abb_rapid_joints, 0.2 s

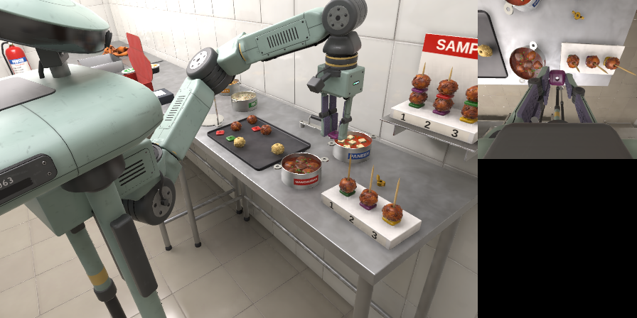R joints -15 120 69 89 58 109 111, 588 -283 186, 0 1 -100, -28 -96 -1, 27. Torso joints 588. Base. Camera -48 -569 536, 62 59 -52, 64 -76 -10
MoveAbsJ [-14.9,120.4,69.2,88.7,58.4,109.0,111.3], vmax, fine, tool0;
g_MoveTo 27.3;
Set_torso [588.4];
Set_base [0.0,0.0,0.0];

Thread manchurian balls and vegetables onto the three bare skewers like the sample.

MoveAbsJ [-8.4,119.4,70.5,86.5,60.3,109.0,110.2], vmax, fine, tool0;
g_MoveTo 24.5;
Set_torso [589.2];
Set_base [0.0,0.1,0.0];
